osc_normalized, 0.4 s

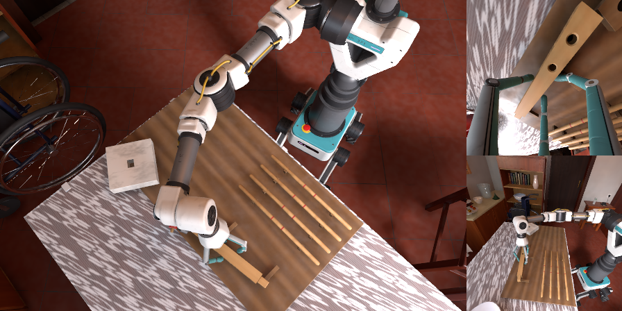R 790 -48 34, 2 28 -96, -99 10 0, 51, tips 0 -32 200, 26 15 199, -29 17 200. Base. Camera 875 24 1083, -31 -19 -93, -53 85 0

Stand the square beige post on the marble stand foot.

[0.000, 0.000, 0.000, 0.000, 0.000, 0.000, 0.54, 0.000, 0.005, 0.001, -0.043, -0.023, 0.001, 0.042, -0.016, 0.000, 0.000, 0.000, 0.000]
